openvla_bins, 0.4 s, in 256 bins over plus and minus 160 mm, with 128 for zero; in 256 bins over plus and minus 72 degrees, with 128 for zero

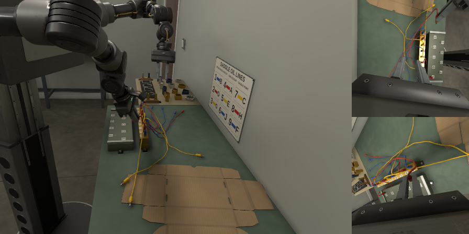R -163 4 926, 23 63 74, -6 77 -64, 11. L -65 -190 1077, -6 100 4, -100 -6 -6, 27. Base. Camera 1496, 9 -89 -44

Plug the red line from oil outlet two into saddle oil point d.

102 123 135 130 93 83 0 128 128 128 128 128 128 63 128 128 128
